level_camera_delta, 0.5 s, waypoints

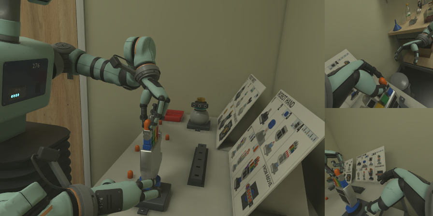R -46 259 409, 9 38 92, 99 -8 -7, 63, tips 12 1 104, 18 77 105, 3 77 105. L -23 191 556, -21 94 -27, -79 0 61, 4, tips 12 -27 104, 17 -49 105, 6 -38 54. Base. Camera 411, 1 26 97, 100 -4 0

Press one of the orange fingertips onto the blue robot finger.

R500500500500500500501t500500500m500500500 L500504499500500500496t505473488i502528485m500500499 B500500500
